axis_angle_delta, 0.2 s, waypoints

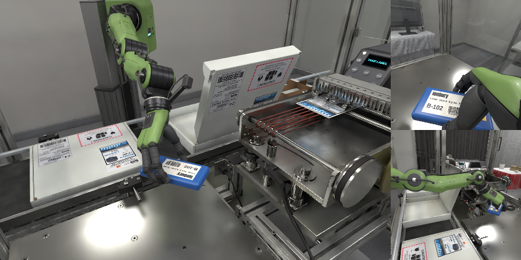R 523 -789 169, 46 -12 -88, -26 -97 0, 64, tips 16 6 125, 23 85 125, 6 87 125, -10 44 56. Camera 713 -1231 547, -25 83 -50, 96 28 -3

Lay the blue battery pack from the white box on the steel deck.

position: -0.1 0.0 -1.6; rotation: -0.59 -0.74 0.31 0.1; gripper: 5.0; thumb: 0.3 3.8 -0.7; index: -0.1 -1.9 -0.2; middle: 0.0 -1.9 -0.3; ring: 0.0 0.0 0.0
